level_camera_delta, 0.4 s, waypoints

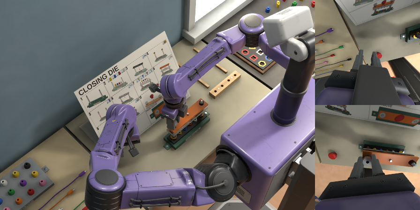R 25 1365 898, 0 100 -1, 48 1 88, 26. L -138 1364 783, 0 100 0, 97 0 24, 26. Base. Camera 1496, -2 81 58, 100 2 0

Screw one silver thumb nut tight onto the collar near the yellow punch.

R500500501500631499475 L500500500 B500500500
